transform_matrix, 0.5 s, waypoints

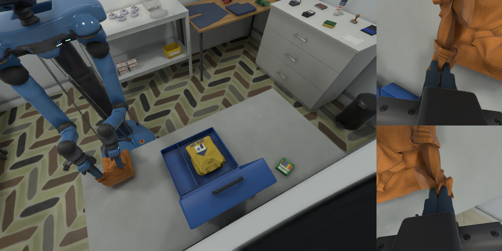R 615 -48 937, 43 18 -89, 90 3 44, 5. L 609 71 936, 45 -14 -88, -89 -3 -45, 7. Base. Camera 1111 332 1823, -53 18 -83, 42 90 -8
right matrix: -0.109 0.896 0.430 0.615 0.984 0.035 0.177 -0.048 0.143 0.442 -0.885 0.937; gripper: 0.005
left matrix: -0.031 -0.892 0.450 0.609 -0.990 -0.035 -0.138 0.071 0.138 -0.450 -0.882 0.936; gripper: 0.007
base: 0.000 0.000 0.000

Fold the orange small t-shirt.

right matrix: -0.101 0.897 0.431 0.634 0.984 0.027 0.174 -0.045 0.144 0.442 -0.885 0.937; gripper: 0.000
left matrix: -0.031 -0.892 0.450 0.630 -0.990 -0.035 -0.137 0.074 0.138 -0.450 -0.882 0.937
base: -0.021 -0.005 0.006
